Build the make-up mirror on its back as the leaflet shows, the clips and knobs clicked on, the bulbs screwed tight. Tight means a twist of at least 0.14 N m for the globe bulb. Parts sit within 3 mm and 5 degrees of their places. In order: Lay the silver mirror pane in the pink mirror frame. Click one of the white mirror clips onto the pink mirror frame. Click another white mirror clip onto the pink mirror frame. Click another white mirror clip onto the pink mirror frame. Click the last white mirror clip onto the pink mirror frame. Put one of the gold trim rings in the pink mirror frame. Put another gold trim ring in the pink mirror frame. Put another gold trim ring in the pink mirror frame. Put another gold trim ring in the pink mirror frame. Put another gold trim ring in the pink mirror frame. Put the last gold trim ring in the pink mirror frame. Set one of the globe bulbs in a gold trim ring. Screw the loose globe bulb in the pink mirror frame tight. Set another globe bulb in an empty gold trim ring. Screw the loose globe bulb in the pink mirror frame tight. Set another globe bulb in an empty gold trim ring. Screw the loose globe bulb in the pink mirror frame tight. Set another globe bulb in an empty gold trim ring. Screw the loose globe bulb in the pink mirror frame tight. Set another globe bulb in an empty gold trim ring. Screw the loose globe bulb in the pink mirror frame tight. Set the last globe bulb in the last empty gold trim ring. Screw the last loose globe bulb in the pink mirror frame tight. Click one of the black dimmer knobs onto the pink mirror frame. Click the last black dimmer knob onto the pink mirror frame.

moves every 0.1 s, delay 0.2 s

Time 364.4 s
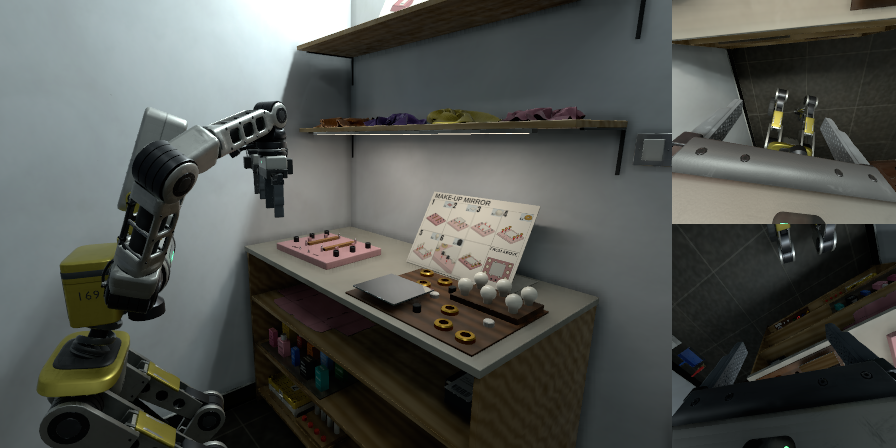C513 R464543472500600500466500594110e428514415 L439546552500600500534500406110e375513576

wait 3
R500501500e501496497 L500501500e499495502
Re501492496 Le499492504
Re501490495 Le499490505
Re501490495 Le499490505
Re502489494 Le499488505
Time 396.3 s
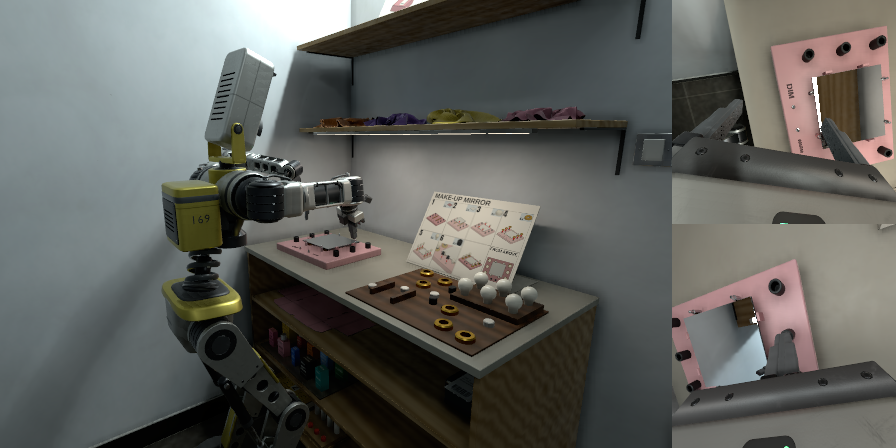C513 R516599622515592536562519424000e509540531 L452583630491594533596500528110e391522639

R526501458498503499500
R528503453498503500500
R528503451498503500500
R528503451498503499540
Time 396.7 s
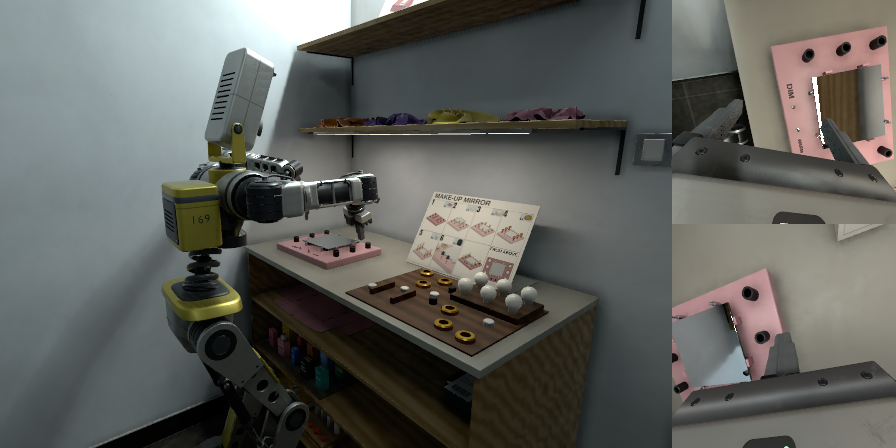C513 R524598609518593534559517421000e519537519 L452583630491594533596500528110e391522639

R528504452498503499540
R528504452498503500540
R528505451497503500512
R528505451497504500500e507496459
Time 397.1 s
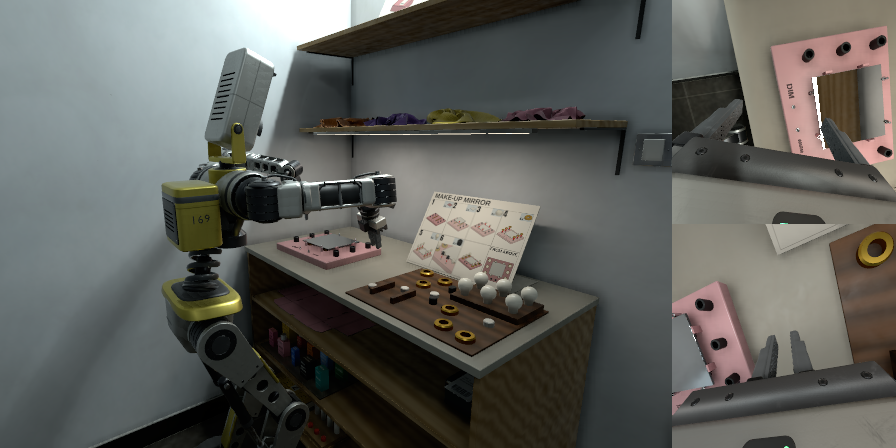C513 R537599588520593531556515418034e529536500 L452583630491594533596500528110e391522639

R528505452498504499500
R529504452498503499500
R529504452498503500500
R528505452498503500500
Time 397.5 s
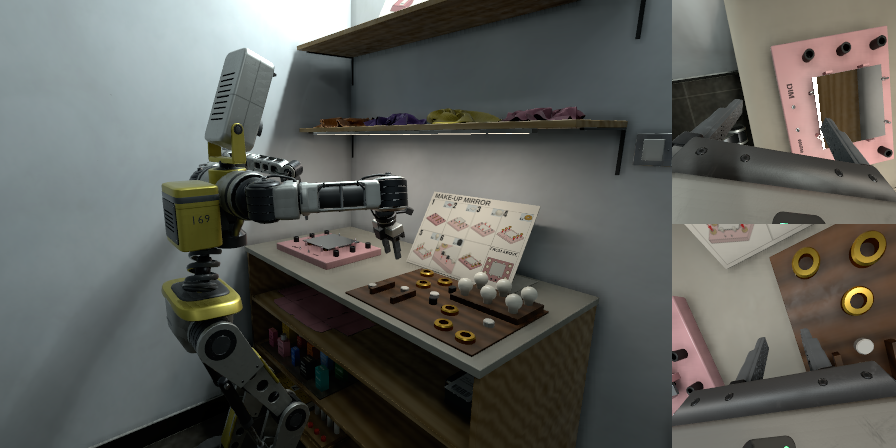C513 R549601567522594527551512415046e533535482 L452583630491594533596500528110e391522639

R528505452498503499500
R528505451497503499500
R528505452497504500500e493500470
R528505452498504500500e492498472
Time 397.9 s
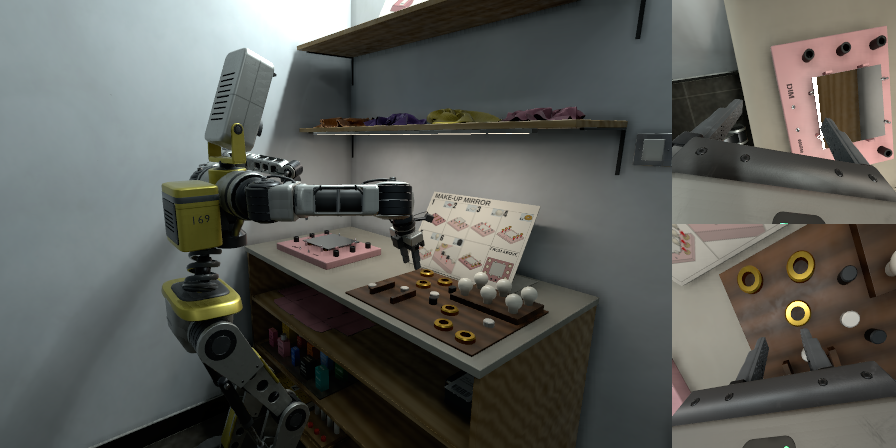C513 R562603546524594523548509413046e532536464 L452583630491594533596500528110e391522639

R528505452498503500500
R528505452498503499500
R528506451498503499500
R528506451498503500500
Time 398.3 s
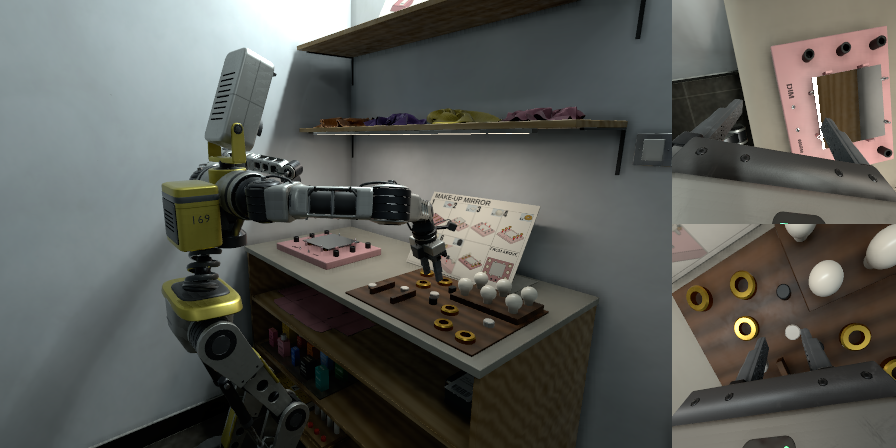C513 R574605525525595519543506410046e529536452 L452583630491594533596500528110e391522639

R528506452498504500500
R528506453498504499500
R528505453498503499500
R526506455498503500500
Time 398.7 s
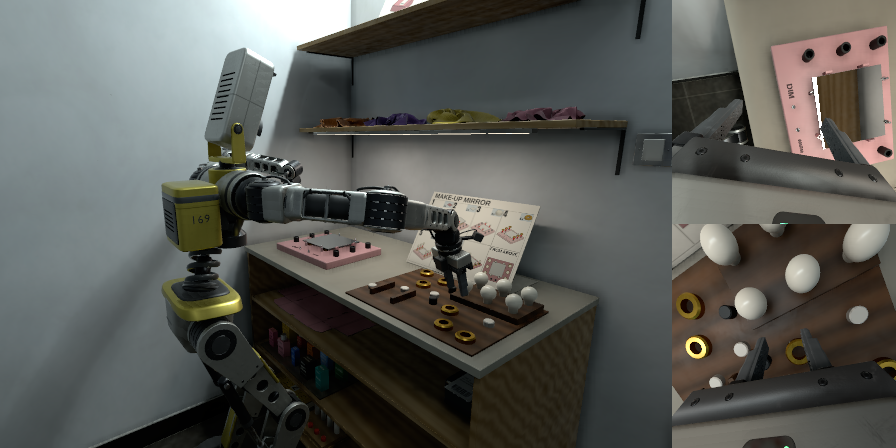C513 R587608504526595515539504408046e525538443 L452583630491594533596500528110e391522639

R521507463498503500500
R516507473
R509506486e500499501
R503505496
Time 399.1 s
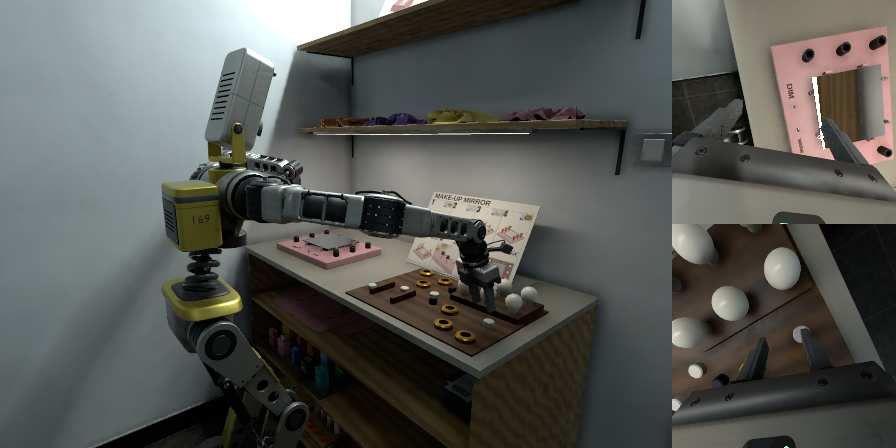C513 R598611485527596511534501406046e524540441 L452583630491594533596500528110e391522639

R500503500
hold
hold
hold
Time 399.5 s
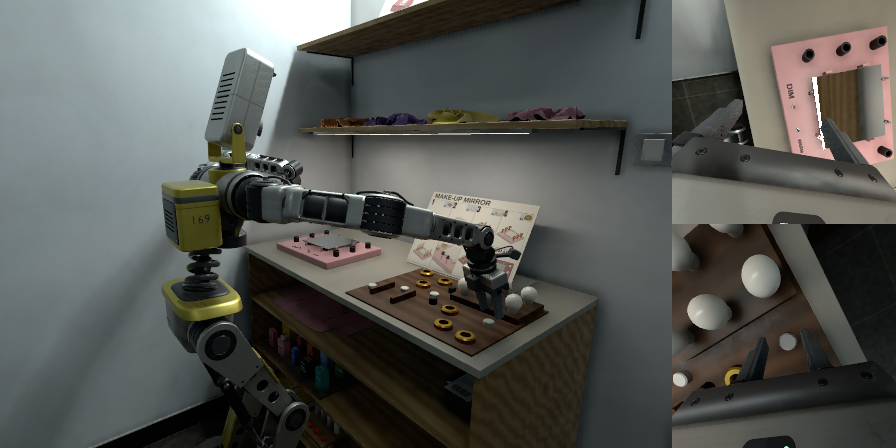C513 R600613481528595511534500406046e525540442 L452583630491594533596500528110e391522639

R498505499
R496510497499501500491
R497513497
R499513499500500500500
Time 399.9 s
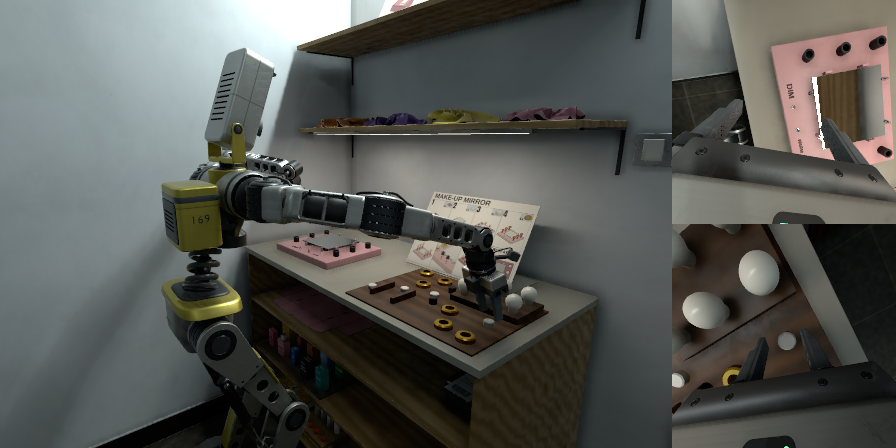C513 R600614481528596510534500406046e524540441 L452583630491594533596500528110e391522639

R499509500
hold
hold
R500499500500500500463
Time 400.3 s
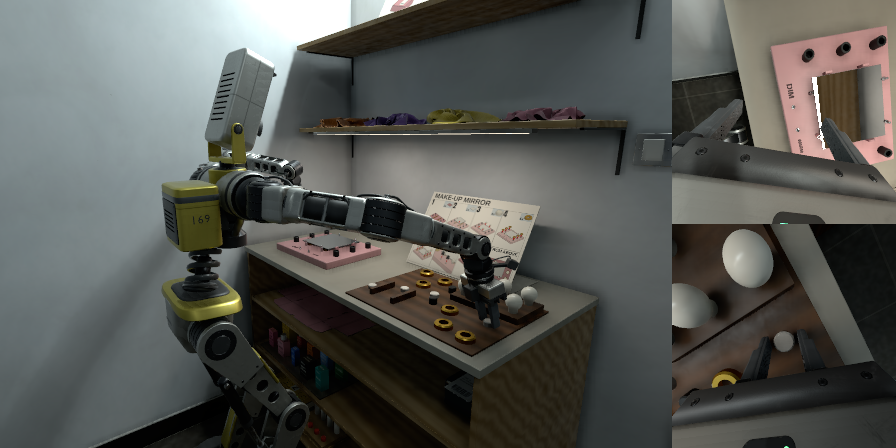C513 R599619480528596510534500406037e524542442 L452583630491594533596500528110e391522639

hold
hold
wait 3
R501495500
R501489500
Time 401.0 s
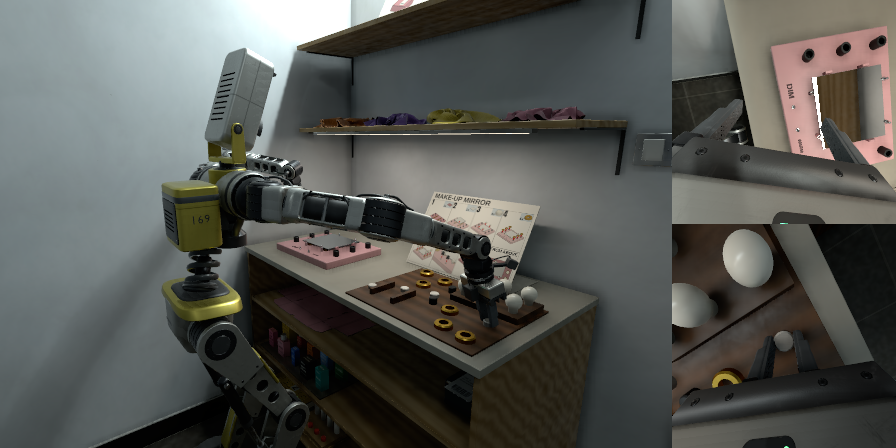C513 R599618480528596510534500406026e524542441 L452583630491594533596500528110e391522639

R500478500
R499468501
R500460501
R500454500
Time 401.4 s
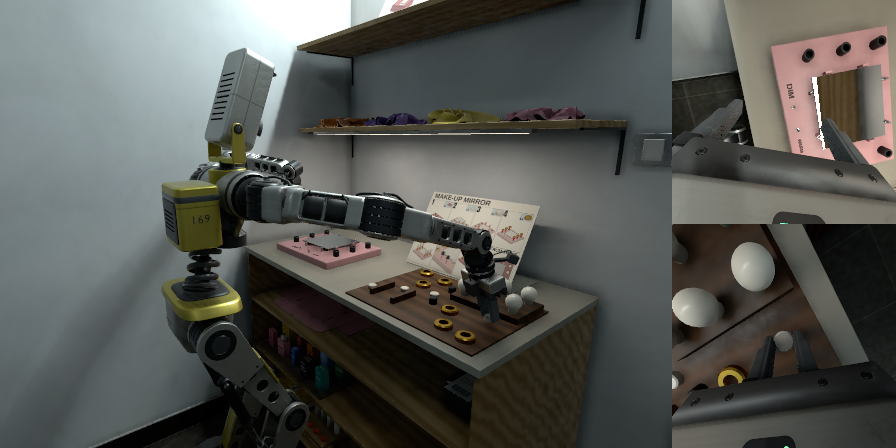C513 R599613480528596510534500406026e524540440 L452583630491594533596500528110e391522639

R500452500
R500453500
R500458500
R500464500
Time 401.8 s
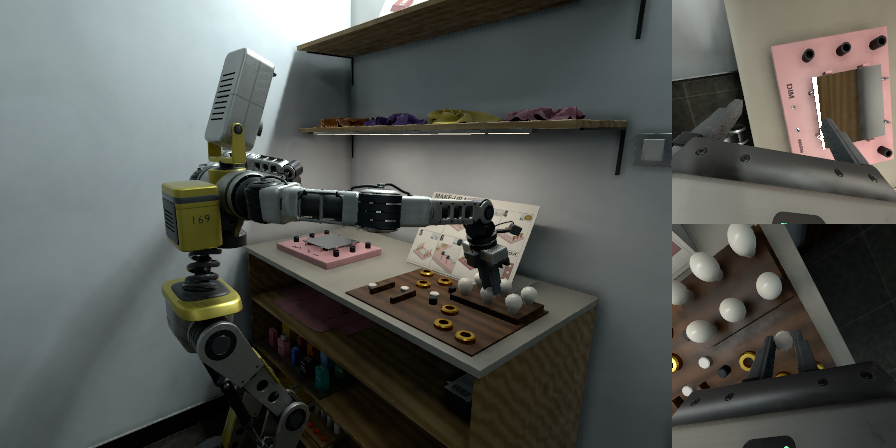C513 R599594480528595510534500406026e522535437 L452583630491594533596500528110e391522639

R500475500
R500485500
R501493501
hold
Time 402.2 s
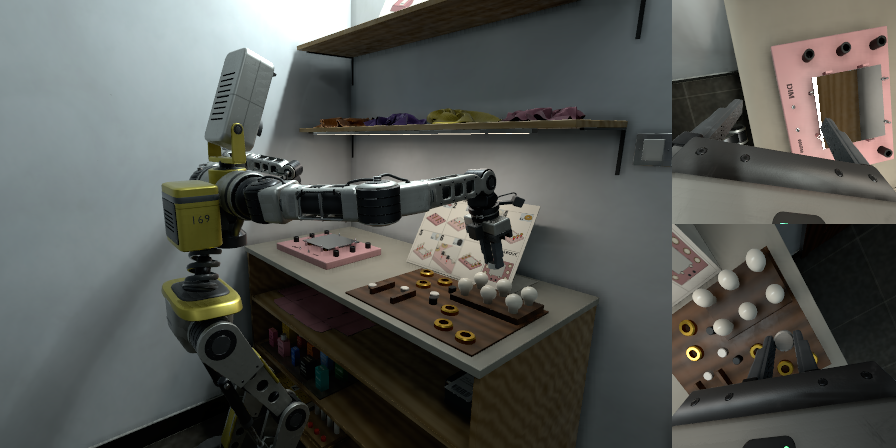C513 R599579480528596510534500406026e522532438 L452583630491594533596500528110e391522639

hold
hold
Le500495499
Le500486497
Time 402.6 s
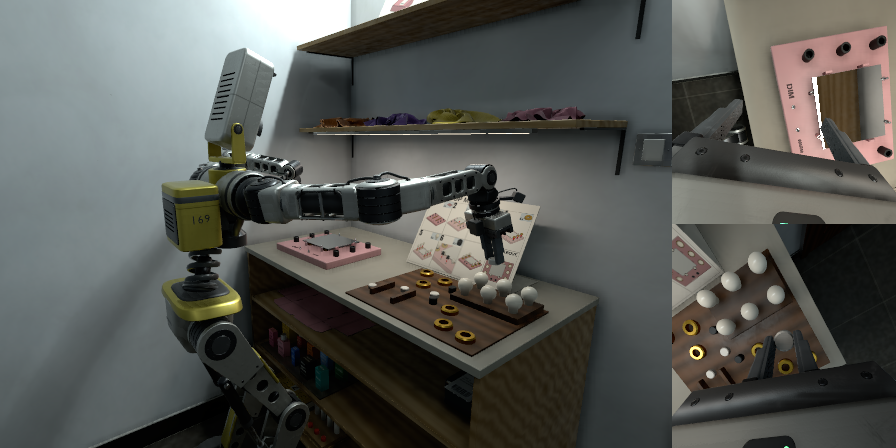C513 R599577480528596510534500406026e522532438 L452583630491594533596500528110e391522639

Le502478494
Re499496499 Le502475493
Le503475492
Le505474490
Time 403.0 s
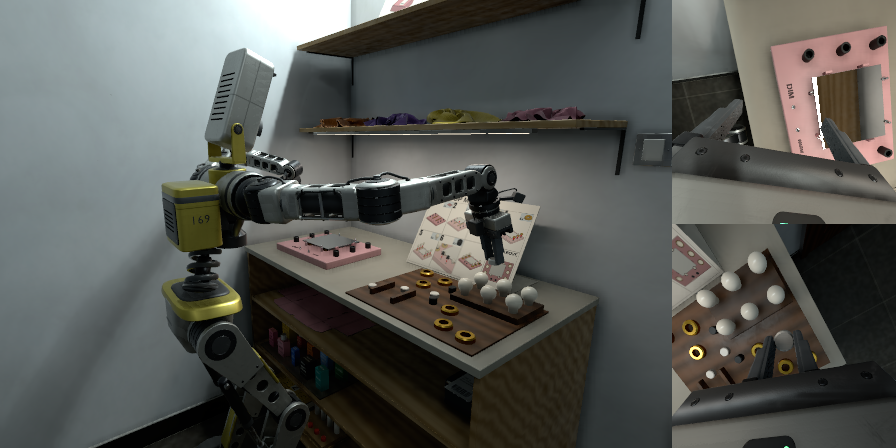C513 R599577480528596510534500406026e522532438 L452583630491594533596500528110e392517638

Le506474488
R500500499 Le506473487
Le507474486
Le505482490
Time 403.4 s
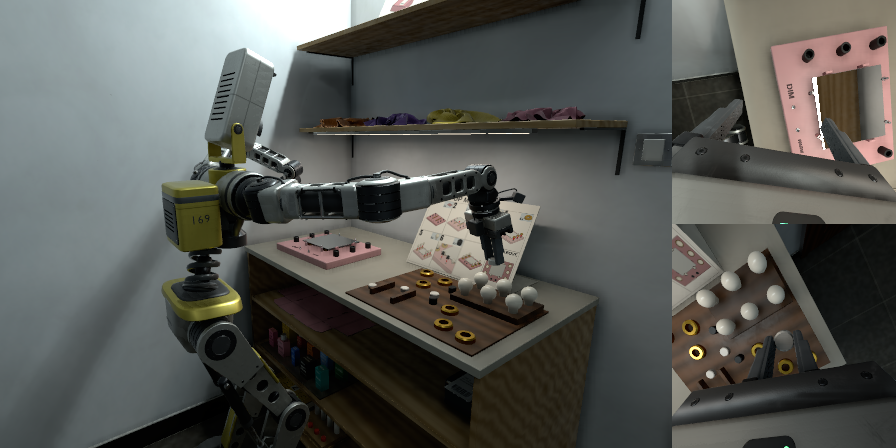C513 R599577480528596510534500406026e522531438 L452583630491594533596500528110e394506633

hold
hold
L500500500
B500500505
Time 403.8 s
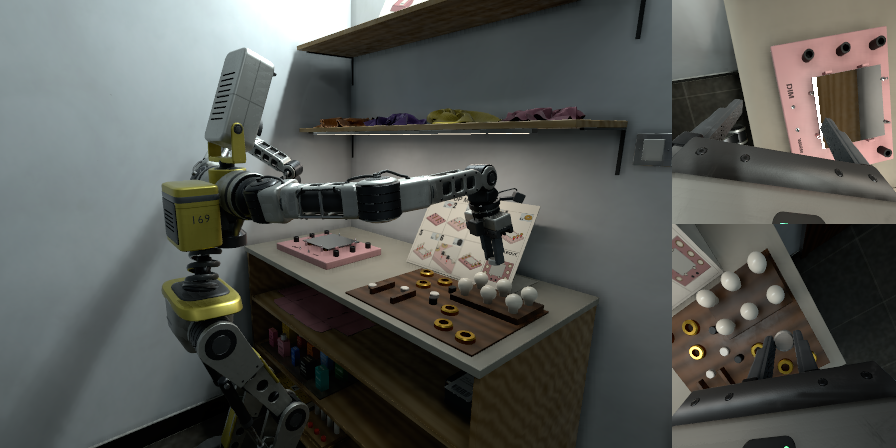C513 R599577480528596510534500406026e522531438 L452583630491594533596500528110e396498629

B500500514
B500500526
R500500502 B500500537
R500500502 L499500501 B500500547
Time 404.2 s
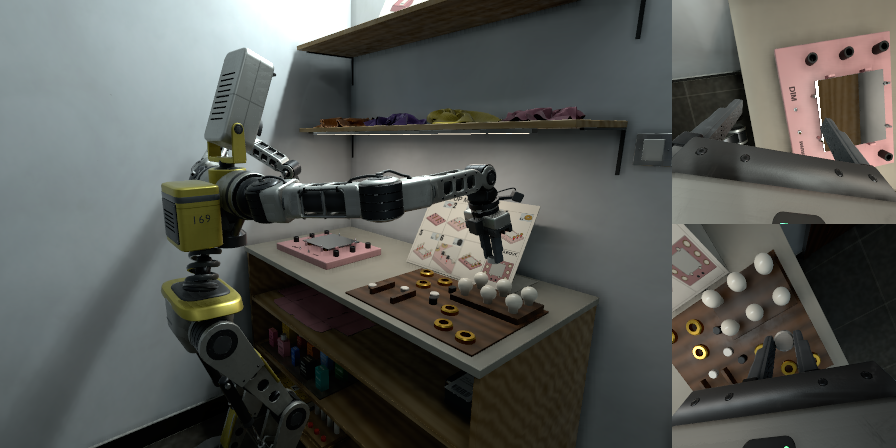C513 R600577485528596511536500407026e523531440 L449583631490594533595500530110e394498629

B500500556
R500499501 L499500500 B500500563
B500500569
R500500501 B500500574
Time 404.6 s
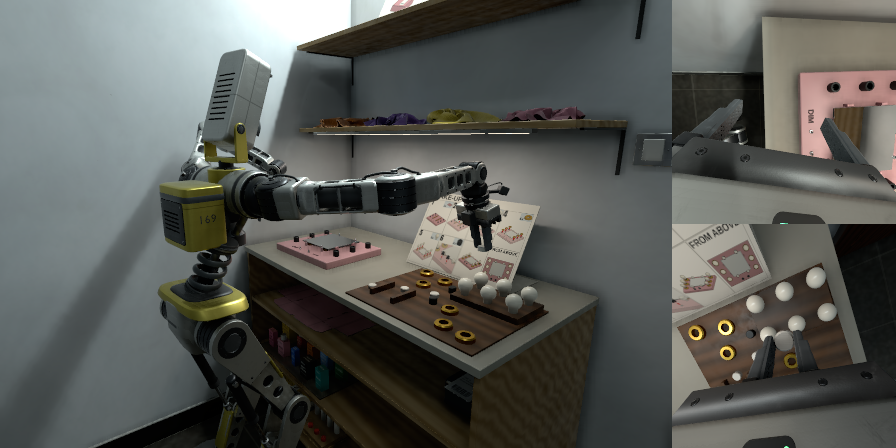C513 R602577514526596515550500413026e533531455 L431583635485594531590500544110e378498625

L499500500 B500500577
B500500578
B500500578
B500500577
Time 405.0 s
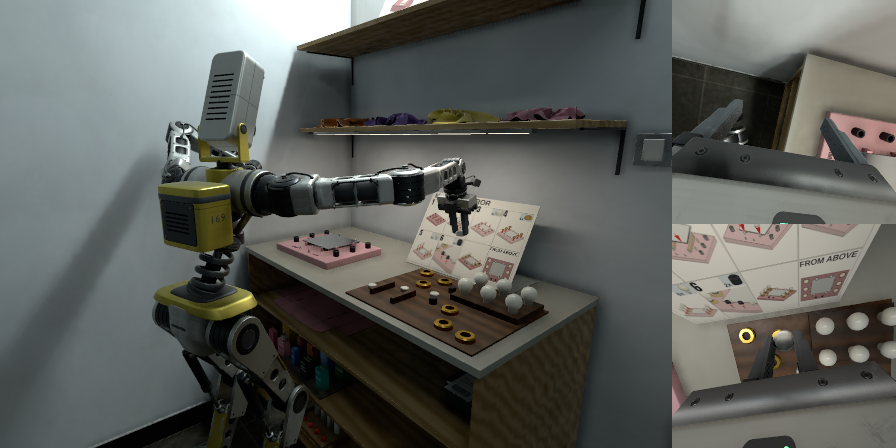C513 R597577556522596520568500427026e543530483 L403583635478594527577500563110e354498614

B500500573
B500500567
B500500560
L501500500 B500500553
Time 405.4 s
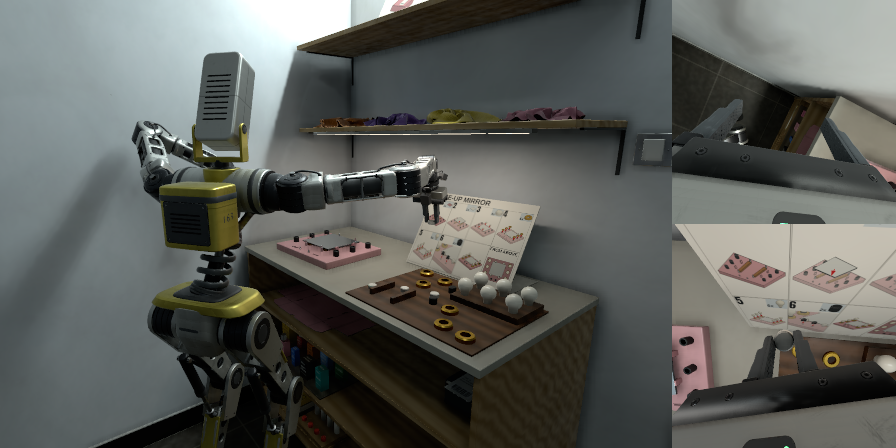C513 R583577596517596524583500444026e546530513 L376583629473594521561500579110e332498597

B500500544
R500500499 B500500534
R501500499 B500500523
R501500499 L501500500 B500500511
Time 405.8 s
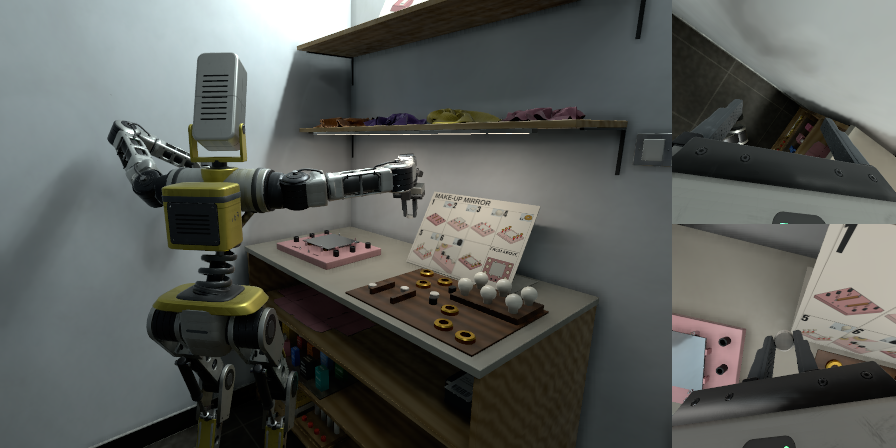C513 R568577620513596526590500457026e545530534 L359583622470594517548500588110e320498582

R501500499 L501500501
hold
hold
hold
